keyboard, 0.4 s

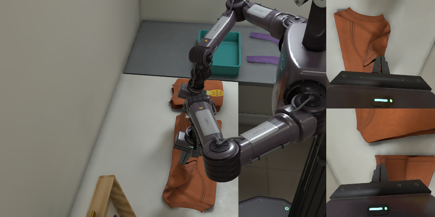R 81 1172 1322, -28 96 5, 95 28 -15, 2. L 59 1128 991, -27 96 4, -95 -27 14, 2. Base. Camera 1245, -1 66 75, 100 1 0

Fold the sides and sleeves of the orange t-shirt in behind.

R> a21 r8 w4 k1 l7 x2 L> a40 r17 w13 k1 l7 x2
